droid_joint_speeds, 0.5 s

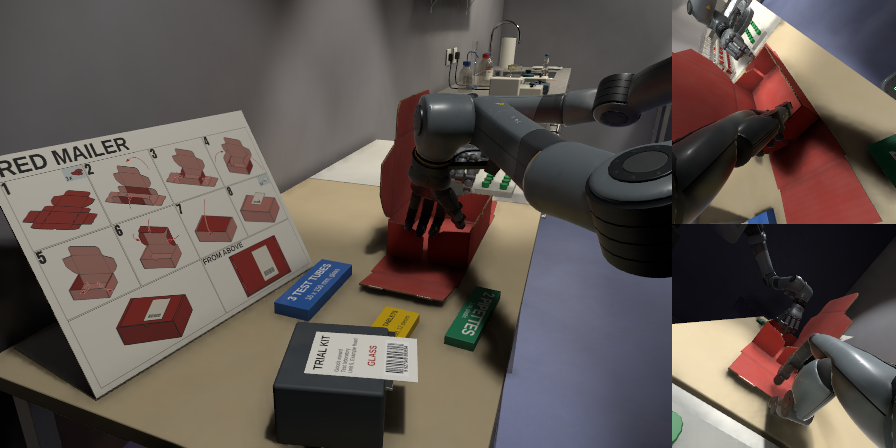R joints 40 44 -14 41 113 -101 -100, 563 -333 28, 0 51 -86, 1 86 51, 11, tips 17 21 123, 24 53 125, 6 44 75, -13 40 67. L joints 45 47 -53 108 63 -69 -25, 552 80 64, 17 26 -95, -15 96 23, 0, tips 67 -95 79, 27 -80 105, 6 -85 111, -16 -79 105. Torso joints 688. Base. Camera 354 867 404, 39 -85 -36, -91 -41 -1

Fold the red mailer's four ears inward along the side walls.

[-0.01, 0.00, 0.00, 0.01, 0.00, 0.00, 0.00, 0.97, 0.000, 0.009, -0.001, -0.003, -0.007, -0.006, 0.000, 0.000, -0.006, 0.000, 0.000, -0.005, 0.00, 0.00, 0.00, 0.00, 0.00, 0.00, 0.00, 1.00, 0.000, 0.000, 0.000, 0.000, 0.000, 0.000, 0.000, 0.004, -0.002, 0.000, 0.000, 0.000, 0.000, 0.000, 0.000, 0.000]
